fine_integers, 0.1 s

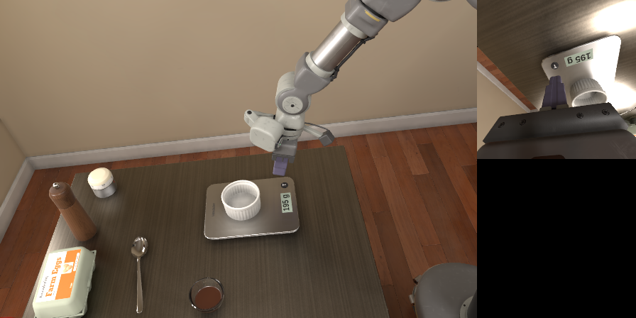R 630 -87 76, 20 -3 -98, 14 99 0, 0. Camera 627 638 814, 9 -72 -69, -99 0 -14
62974,-8701,7608,2091,29296,-242,0

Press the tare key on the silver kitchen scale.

63175,-8727,4910,2093,29266,-198,40
